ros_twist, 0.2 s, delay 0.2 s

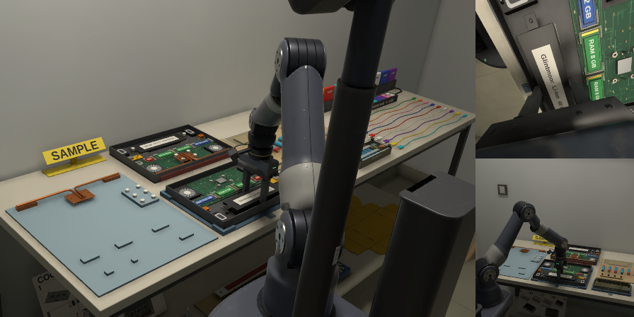R 444 -288 43, 0 0 -100, 100 1 0, 55. Base. Camera -409 768 809, 59 -67 -44, -71 -70 10

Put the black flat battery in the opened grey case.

twist: {linear: {x: 0.000, y: 0.002, z: -0.023}, angular: {x: 0.00, y: 0.00, z: -0.02}}
gripper: {position: 0.047}
cmd_vel: {linear: {x: 0.000, y: 0.000}, angular: {z: 0.00}}
